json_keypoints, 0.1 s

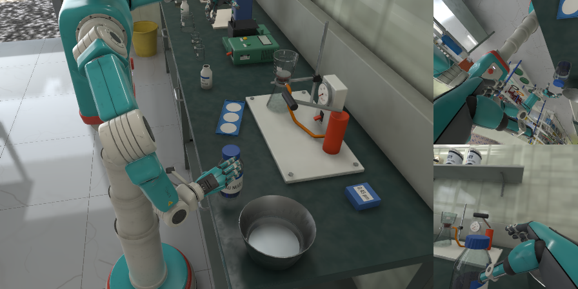R 261 -269 152, 54 76 -38, 74 -21 64, 63, tips 10 -8 81, 14 69 82, 3 70 83, -8 70 80, -19 69 68. L 338 68 385, 0 -93 -37, 87 -18 47, 63, tips 10 8 81, 14 -69 82, 3 -70 83, -8 -70 80, -19 -69 68. Camera 129 -867 741, 15 75 -65, 98 -20 0
{"right": {"points": [197.1, -360.2, 196.8, 230.4, -260.7, 125.2, 292.3, -278.2, 178.3], "thumb": [9.8, -7.6, 81.3], "index": [13.9, 69.4, 82.1], "middle": [2.6, 69.9, 82.7], "ring": [-8.3, 70.1, 80.3], "little": [-18.6, 68.7, 67.6]}, "left": {"points": [338.0, 178.9, 430.3, 374.6, 60.0, 404.9, 302.4, 75.3, 366.0], "thumb": [9.9, 7.6, 81.3], "index": [13.9, -69.4, 82.1], "middle": [2.6, -69.7, 82.7], "ring": [-8.3, -70.2, 80.2], "little": [-18.6, -68.7, 67.6]}}

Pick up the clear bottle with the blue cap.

{"right": {"points": [188.4, -360.8, 156.5, 224.8, -248.9, 108.8, 290.0, -285.3, 146.0]}, "left": {"points": [332.7, 167.4, 450.5, 366.3, 52.5, 407.9, 302.1, 80.8, 362.7]}}
